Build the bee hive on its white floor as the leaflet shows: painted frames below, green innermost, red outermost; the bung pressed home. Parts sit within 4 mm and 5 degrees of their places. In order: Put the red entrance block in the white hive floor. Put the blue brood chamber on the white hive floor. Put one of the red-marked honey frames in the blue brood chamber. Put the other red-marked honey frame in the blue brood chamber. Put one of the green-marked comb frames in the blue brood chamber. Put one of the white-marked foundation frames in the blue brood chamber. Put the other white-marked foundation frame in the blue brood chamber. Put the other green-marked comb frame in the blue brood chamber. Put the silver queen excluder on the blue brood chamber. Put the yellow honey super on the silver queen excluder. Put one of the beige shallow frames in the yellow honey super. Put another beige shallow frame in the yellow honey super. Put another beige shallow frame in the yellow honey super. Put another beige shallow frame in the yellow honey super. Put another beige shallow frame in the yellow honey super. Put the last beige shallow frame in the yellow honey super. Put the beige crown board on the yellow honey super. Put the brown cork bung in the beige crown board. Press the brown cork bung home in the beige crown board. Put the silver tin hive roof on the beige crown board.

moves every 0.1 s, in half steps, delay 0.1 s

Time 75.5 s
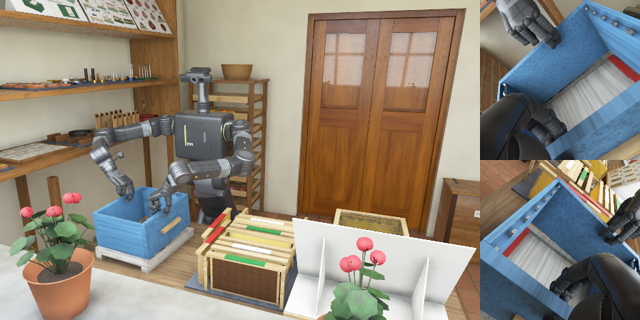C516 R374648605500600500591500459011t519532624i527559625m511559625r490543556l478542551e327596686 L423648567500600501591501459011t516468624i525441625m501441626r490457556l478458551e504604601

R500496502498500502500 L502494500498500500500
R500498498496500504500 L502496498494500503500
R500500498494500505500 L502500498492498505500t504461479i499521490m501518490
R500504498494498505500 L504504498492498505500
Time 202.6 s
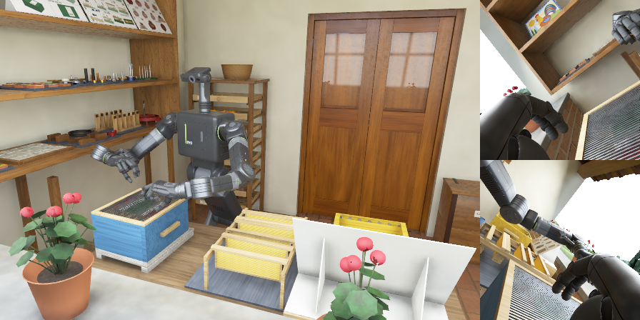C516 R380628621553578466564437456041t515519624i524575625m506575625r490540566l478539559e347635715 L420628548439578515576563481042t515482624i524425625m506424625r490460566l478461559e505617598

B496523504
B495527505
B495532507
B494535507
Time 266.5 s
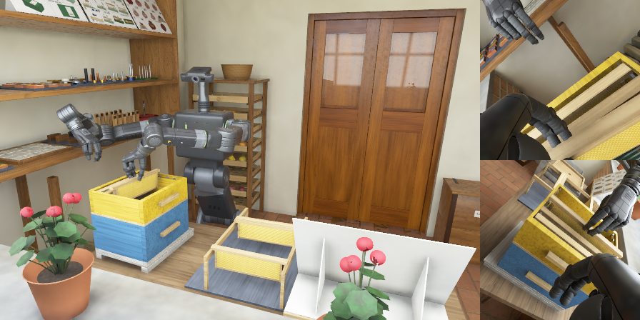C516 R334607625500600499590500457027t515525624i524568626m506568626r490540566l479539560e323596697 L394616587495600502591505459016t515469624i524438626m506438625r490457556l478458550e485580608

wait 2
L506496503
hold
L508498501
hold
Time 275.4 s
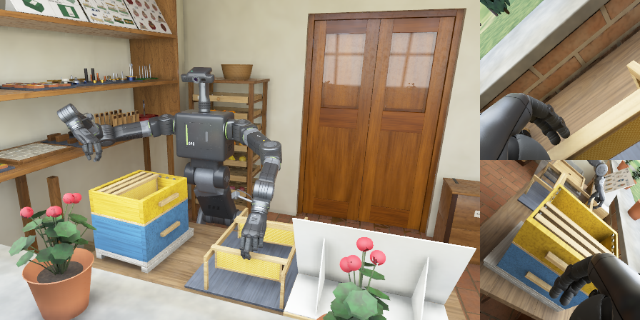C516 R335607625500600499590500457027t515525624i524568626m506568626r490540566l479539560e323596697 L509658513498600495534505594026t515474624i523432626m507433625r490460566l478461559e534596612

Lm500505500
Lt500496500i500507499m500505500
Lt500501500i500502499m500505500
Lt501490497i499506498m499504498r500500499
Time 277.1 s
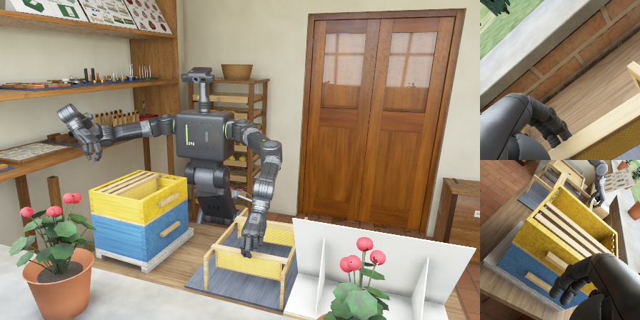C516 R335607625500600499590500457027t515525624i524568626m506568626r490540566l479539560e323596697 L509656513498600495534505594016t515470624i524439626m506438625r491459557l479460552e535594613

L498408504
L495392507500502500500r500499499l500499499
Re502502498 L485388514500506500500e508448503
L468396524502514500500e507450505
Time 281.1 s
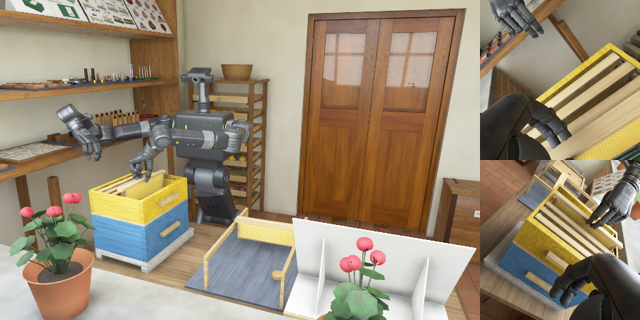C516 R334607625500600499590500457027t515525624i524568626m506568626r490540566l479539560e323596697 L402616583495600503591506460016t515470624i524439626m506439625r490457556l478458551e491581607

hold
hold
L504496502
L506496501
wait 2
Lt503472489m500512495
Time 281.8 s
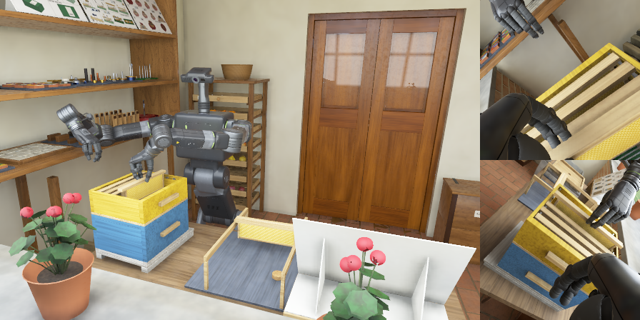C516 R334607625500600499590500457027t515525624i524568626m506568626r490540566l479539560e323596697 L402616583495600503591506460016t515470624i524439626m506439625r490457556l478458551e492581607

hold
hold
L502502502500500498500
L502506502500502498500
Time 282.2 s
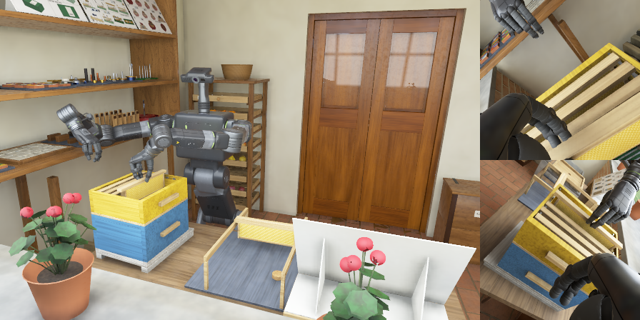C516 R334607625500600499590500457027t515525624i524568626m506568626r490540566l479539560e323596697 L402616583495600503591506460016t515470624i524439626m506438625r490457556l478458551e492581607

L502510504
L502514504502502498500
L504516504
L504516502
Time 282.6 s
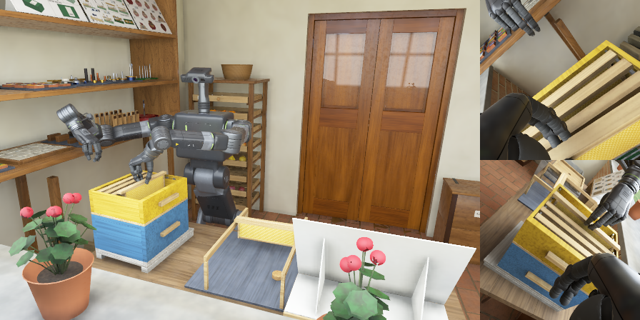C516 R334607625500600499590500457027t515525624i524568626m506568626r490540566l479539560e323596697 L402619583497600503591504459016t515470624i524439626m506438625r490457556l478458551e490582607

L504512502
L504508502
hold
hold
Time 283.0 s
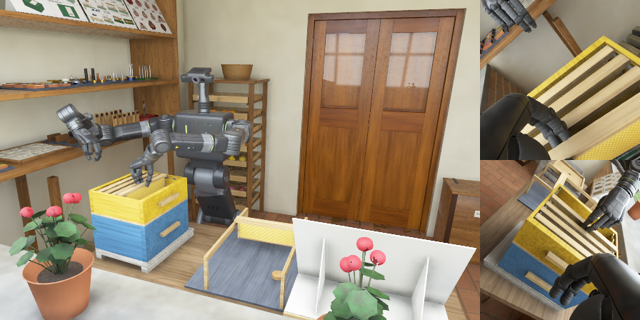C516 R334607625500600499590500457027t515525624i524568626m506568626r490540566l479539560e323596697 L402621583497600504591504459016t515470624i524439626m506438625r490457556l478458551e491584607

L502498502
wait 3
Lt502479493i498513496m500509496
L504500502t501493498i499504499m500503499
Lt500501500i500499500m500499500
L504496502t500501500i500499500
L502492502t500501500i500498500m500498500
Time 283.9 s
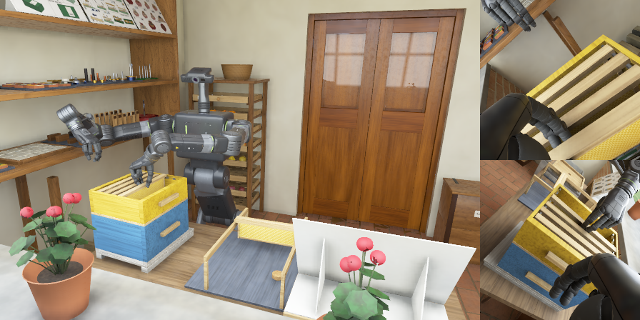C516 R334607625500600499590500457027t515525624i524568626m506568626r490540566l479539560e323596697 L402622583497600503591504459019t515472624i524438626m507438625r490457556l478458551e491584607

L502488502t500501500i500498500m500497500
L502484504t500504500i500495500m500496500r500501501l500501501
L504478504t500502500r500503503
L504464502r500502506l501502505
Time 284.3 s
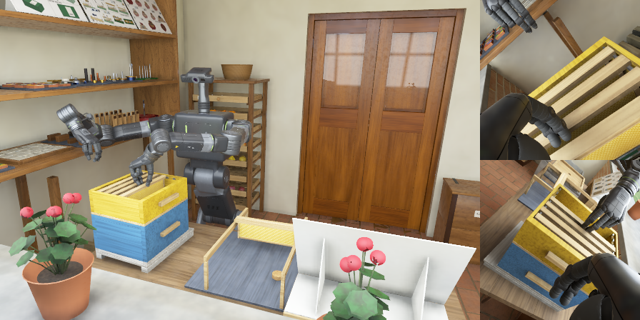C516 R334607625500600499590500457027t515525624i524568626m506568626r490540566l479539560e323596697 L402620583497600503591504459025t515474624i524434626m507434625r490458557l478458551e491583607

L504456502r500500505l501501503
L502466502r500500503l501501506
Li500500499r500500502l500501504
Lr500500502l500501504
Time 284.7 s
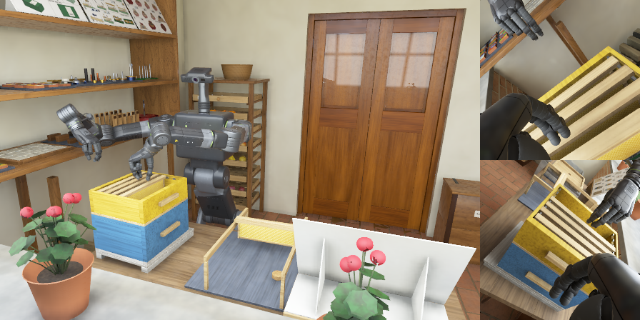C516 R334607625500600499590500457027t515525624i524568626m506568626r490540566l479539560e323596697 L402613583497600503591504459027t515475624i524432626m507433625r490459562l479460557e490580607

Lr500500502
Lr500500502
Lr500500502
L506498501
L516498500500496500500e516492498
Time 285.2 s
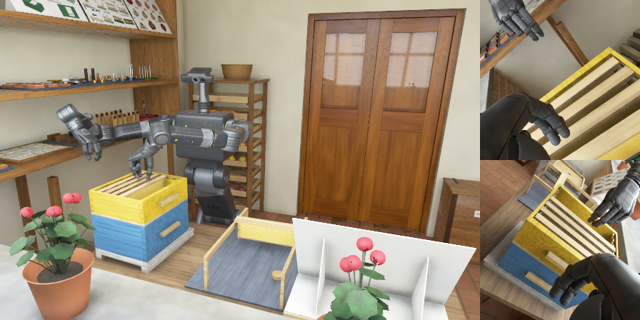C516 R334607625500600499590500457027t515525624i524568626m506568626r490540566l479539560e323596697 L402613583497600503591504459027t515475624i524432625m507433625r490460565l478461559e490580607

L534498498500488498500
L566496497502476498500
L592498494502468496500
L610496492502462496500
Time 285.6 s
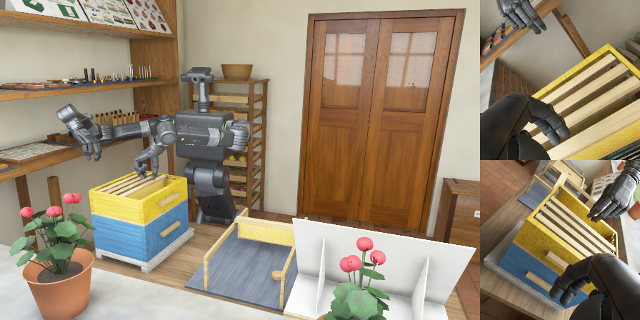C516 R334607625500600499590500457027t515525624i524568626m506568626r490540566l479539560e323596697 L413613582498600504596503471027t515475624i524432625m507433625r490459566l478461559e504579606

L614496493501460494500e620490511
L616498493503458494500e617484519
L616498493503458494500
L616498491503458494500
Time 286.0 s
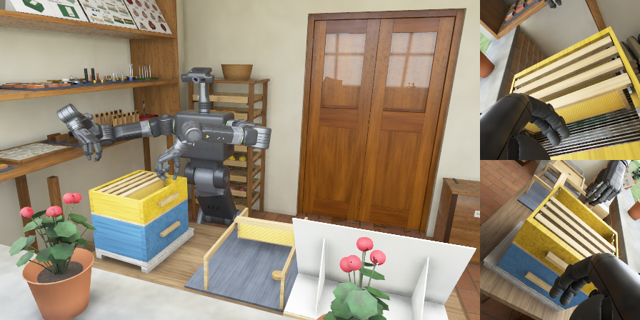C516 R334607625500600499590500457027t515525624i524568626m506568626r490540566l479539560e323596697 L434613581501600505600499498027t515475624i524432625m507433625r490459566l478461559e527577610

L616500491501458494500
L616506491501458494500
L616516491501460494500
L614530493503460494500e586508551
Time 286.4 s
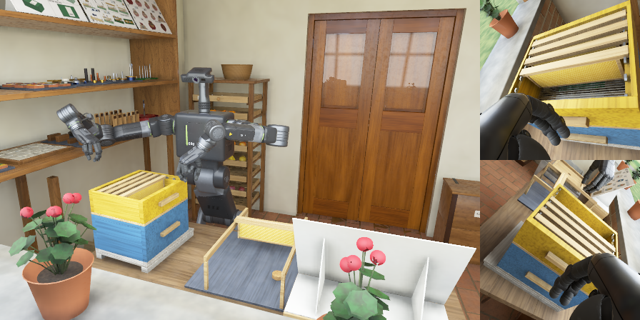C516 R334607625500600499590500457027t515525624i524568626m506568626r490540566l479539560e323596697 L457615579503600506596496526027t515475624i524432625m507433625r490459566l478461559e546577618

L610540494503460494500e576506552
L610546492503460494500
L610548492501460494500
L612548492501460494500
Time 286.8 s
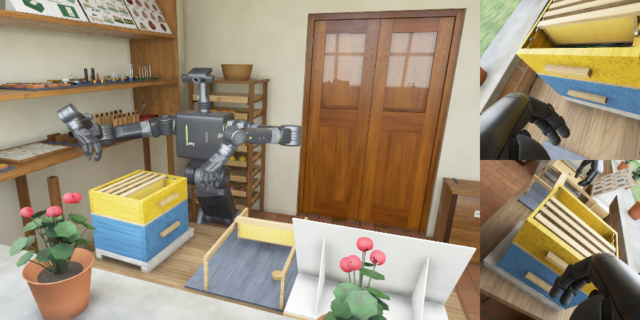C516 R335607625500600499590500457027t515525624i524568626m506568626r490540566l479539560e323596697 L478623578504599509586491551027t515475624i524432625m507433625r490459566l478461559e560580629

L610550494501460494500
L610550492503460494500
L608548492503460494500
L610548492501460492500
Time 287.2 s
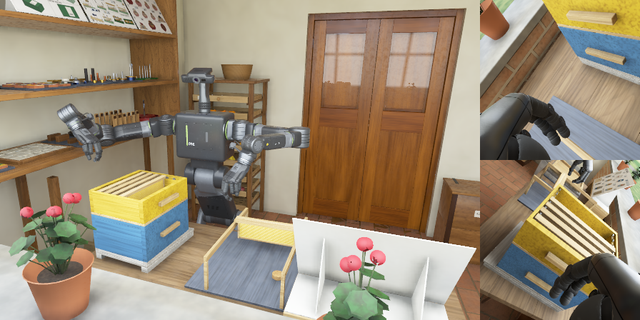C516 R335607625500600499590500457027t515525624i524568626m506568626r490540566l479539560e323596697 L499633576505599512569487572027t515475624i524432625m507433625r490459566l478461559e571584640

L608548494501460492500
L610548494501460494500
L608548492501462494500
L594550494501466494500
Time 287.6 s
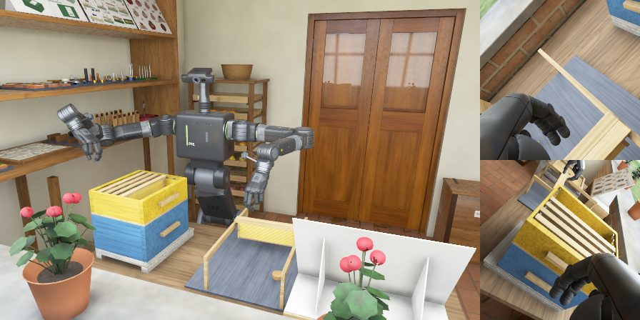C516 R335607625500600499590500457027t515525624i524568626m506568626r490540566l479539560e323596697 L520643575506599515547484587027t515475624i524432625m507433625r490459566l478461559e577586650

L576552496502472496500
L546548499500482498500
L522542500500492498500
L504528502
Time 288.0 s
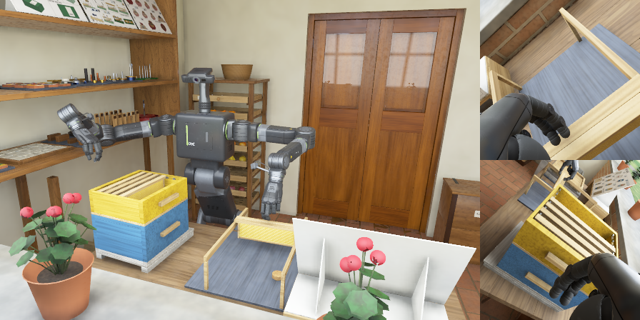C516 R335607625500600499590500457027t515525624i524568626m506568626r490540566l479539560e323596697 L531653574505598517534483592027t515475624i524432625m507433625r490459566l478461559e578587654

L500518502
L501506508
L506504513i500499501m500499500
L508504519m500498500
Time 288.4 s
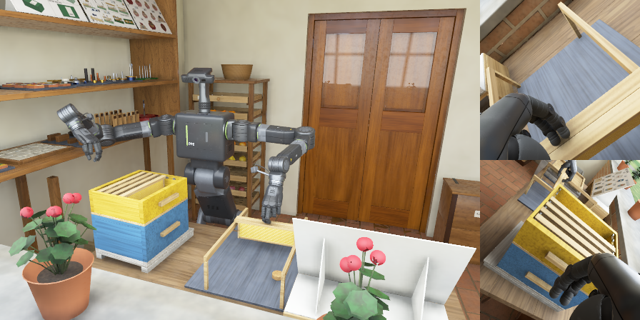C516 R335607625500600499590500457027t515525624i524568626m506568626r490540566l479539560e323596697 L531654575505599516534483592027t515475624i524432625m507433625r490459566l478461559e579587654

L509506523m500499500
L509506525
L509506523
L506502517
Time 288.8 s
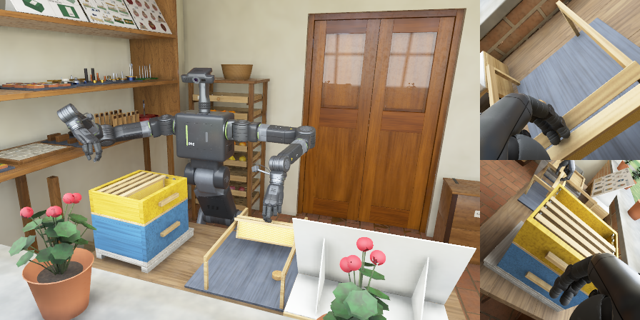C516 R335607625500600499590500457027t515525624i524568626m506568626r490540566l479539560e323596697 L532654578506599516534483592028t515475624i524431626m507432625r490459566l478461559e580587657

L506498513500500500500i500501500
L503496510496500500500
L500492504488500503500
L498494498479500508500
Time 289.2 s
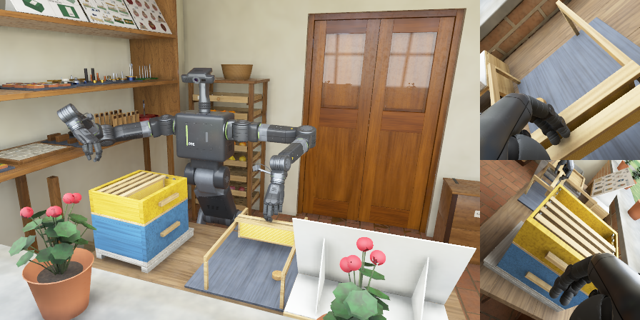C516 R335607625500600499590500457027t515525624i524568626m506568626r490540566l479539560e323596697 L533654579505599513534486593027t515475624i524432626m507432625r490459566l478461559e581587660

L498498496473500511500
L498500498475500511500
L498500498481500508500
hold
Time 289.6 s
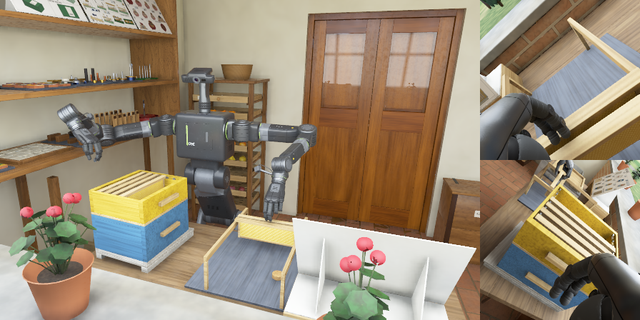C516 R335606625500600499590500457027t515525624i524568626m506568626r490540566l479539560e323596697 L533654578498600497534503594027t515475624i524432626m507432625r490459566l478461559e583587666

L498498500496500500500
hold
hold
hold
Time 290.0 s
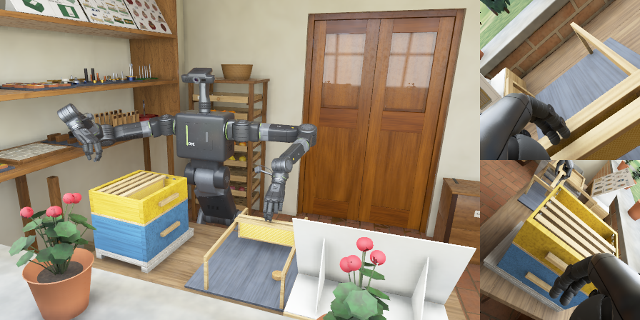C516 R335607625500600499590500457027t515525624i524568626m506568626r490540566l479539560e323596697 L532654578498600495534505594027t515475624i524432626m507432625r490459566l478461559e583587666

hold
hold
L496500500
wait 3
L500496504
L503494508
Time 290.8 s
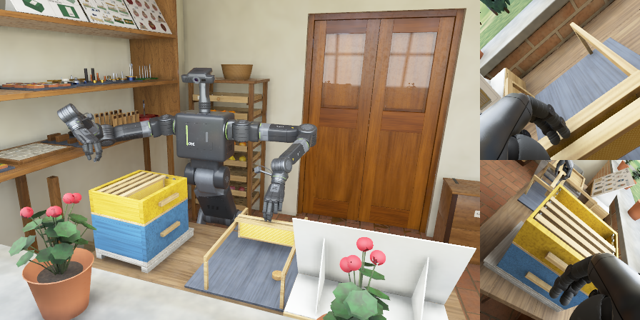C516 R335607625500600499590500457027t515525624i524568626m506568626r490540566l479539560e323596697 L532654578498600495534505594027t515475624i524432626m507432625r490459566l478461559e583587666

L503496508
L502500504
L500508502
L500512502
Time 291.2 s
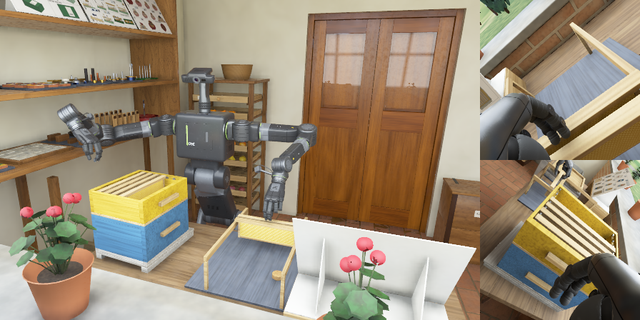C516 R335607625500600499590500457027t515525624i524568626m506568626r490540566l479539560e323596697 L532654578498600495534505594027t515475624i524432626m507432625r490459566l478461559e583587667

L500510502
L500506502
L501502508
L504500514
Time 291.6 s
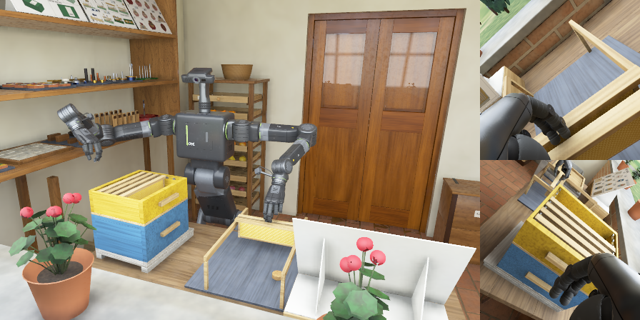C516 R335607625500600499590500457027t515525624i524568626m506568626r490540566l479539560e323596697 L533656579498600495534505594027t515475624i524432626m507432625r490459566l478461559e583587667

L506502515
L505506511
L501508508
L498506504
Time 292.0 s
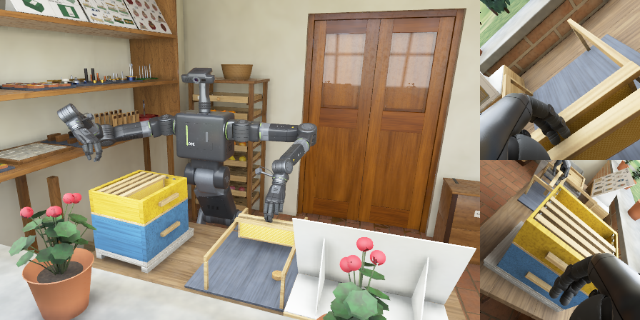C516 R335607625500600499590500457027t515525624i524568626m506568626r490540566l479539560e323596697 L533657581498600495534505594028t515475624i524432626m507432625r490459566l478461559e584586668

hold
hold
L500498500
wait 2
Lt500495500i500506500m500505500
hold
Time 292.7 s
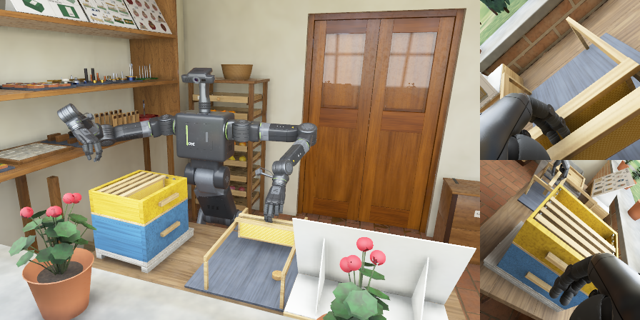C516 R335607625500600499590500457027t515525624i524568626m506568626r490540566l479539560e323596697 L533658581498600495534505594027t515474624i524432626m507432625r490459566l478461559e584586668

Lt500495500i500506500m500505500
Lt500501500i500500499m500505500
Lt500499500i500503500m500501500
Lt501488497i499507498m499504498r500500499l500500499
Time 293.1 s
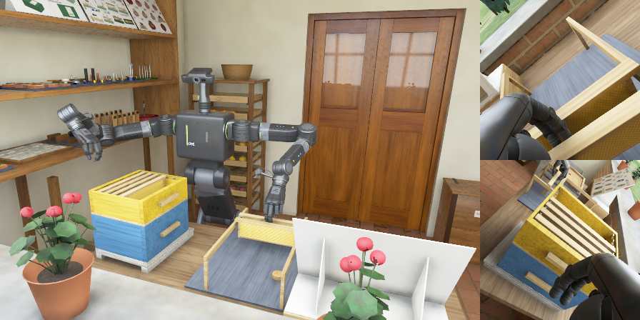C516 R335607625500600499590500457027t515525624i524568626m506568626r490540566l479539560e323596697 L533658581498600495534505594020t515472625i524437625m507437626r490459566l478461559e584586668

Lt502476492i498512496m499508496r500500497l501500497
Lt503470488i497515494m499512494
Lt503472489r500500497l501499497
Lm499513494r500500497l501499497
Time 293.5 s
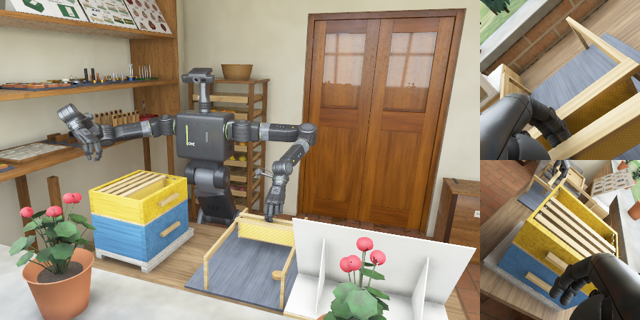C516 R335607625500600499590500457027t515525624i524568626m506568626r490540566l479539560e323596697 L533658581498600495534505594016t514469624i524438625m506438625r490460563l479461557e584586668

Li498515495
Lr500500497l500500498
hold
Li497516494r500499497l500500498
Re500498500 L498492502e500508504
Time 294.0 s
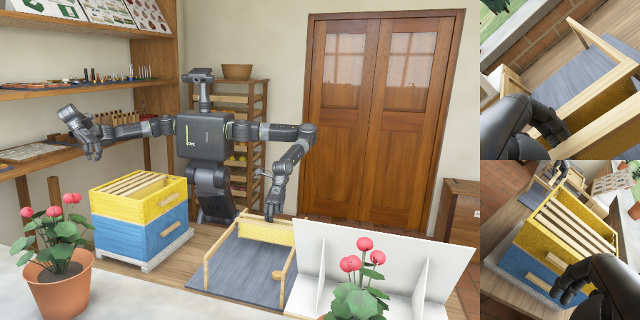C516 R335607625500600499590500457027t515525624i524568626m506568626r490540566l479539560e323596697 L533658581498600495534505594016t514469624i524438626m505438625r491460559l479460553e584586668

L498486502
L500468500r499499499l500499499
L500450502
L500420502
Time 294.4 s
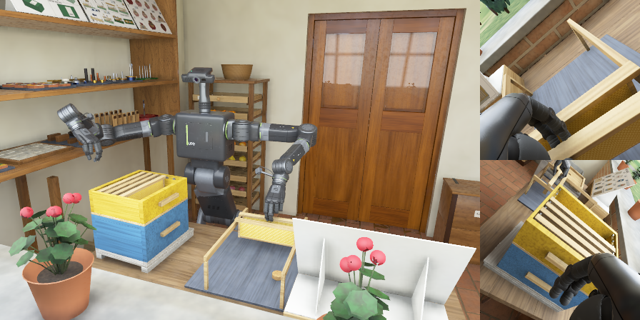C516 R335607625500600499590500457027t515525624i524568626m506568626r490540566l479539560e323596697 L533655581498600495534505594016t514469624i523438626m505438625r490458557l479459552e584587670

L496400502r500499499l500499499
L488390501500504500500
L474392501500510500500
L452402499500518500500
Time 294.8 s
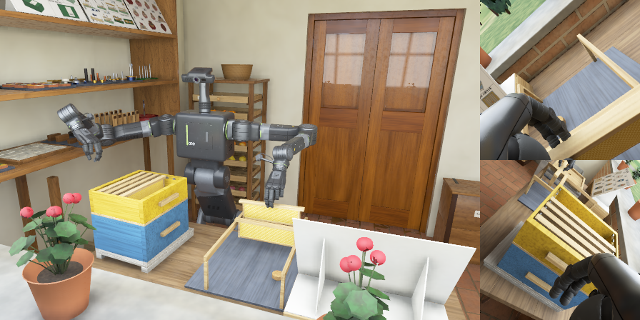C516 R335607625500600499590500457027t515525624i524568626m506568626r490540566l479539560e323596697 L532636581498600495536505593016t514469624i523438626m505438625r490457556l478458551e584587671

L432412500500526500500
L413418500500532500500
L405424500500536500500
L401426501500538500500
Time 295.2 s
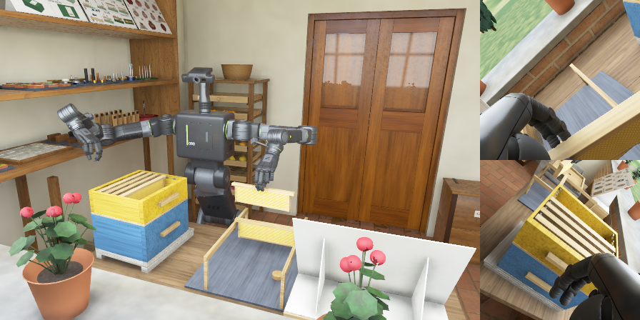C516 R335607625500600499590500457027t515525624i524568626m506568626r490540566l479539560e323596697 L519620581497600495551505586016t514469624i523438626m505438625r490457556l478458551e581586661

L400428501500538500500
L401428501500538500500
L401430501500538500500e453470421
L400432501500538500500e447466421
